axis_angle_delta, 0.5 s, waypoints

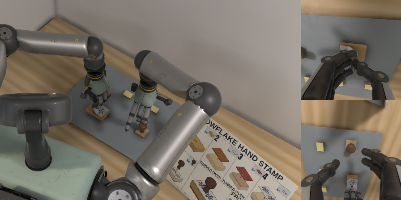R 540 -158 142, -1 0 -100, -100 6 1, 47, tips 0 -34 145, 23 31 147, 0 31 147, -23 103 129. L 560 30 86, -1 -9 -100, 25 96 -8, 0, tips 0 10 144, 23 3 144, 0 -3 147, -23 2 144. Base. Camera -543 -383 1603, 61 12 -78, 32 -94 10

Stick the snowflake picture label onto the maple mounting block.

right position: 0.0 -0.1 0.0; gripper: 4.8; index: 0.0 0.0 0.0; middle: 0.0 0.0 0.0; ring: 0.0 0.0 0.0
left position: 0.1 0.5 -1.3; rotation: -0.48 0.83 -0.29 0.1; thumb: 0.0 -0.7 -0.4; index: 0.0 0.1 0.0; middle: 0.0 1.0 -0.5; ring: 0.0 0.0 0.0
base: 0.0 0.0 0.0
